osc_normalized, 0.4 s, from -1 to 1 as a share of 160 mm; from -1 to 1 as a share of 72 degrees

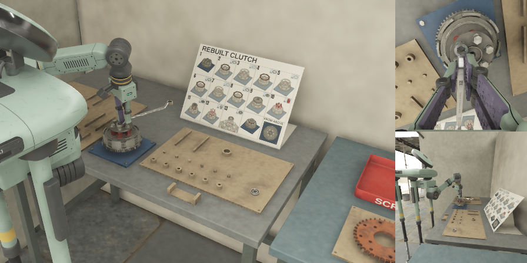R 551 71 130, 13 9 -99, 25 96 12, 10. Base. Camera -301 -855 856, 68 50 -53, 61 -79 3

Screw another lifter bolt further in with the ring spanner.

[0.037, 0.159, 0.004, -0.001, -0.003, 0.632, 1.00, 0.000, 0.000, 0.000]
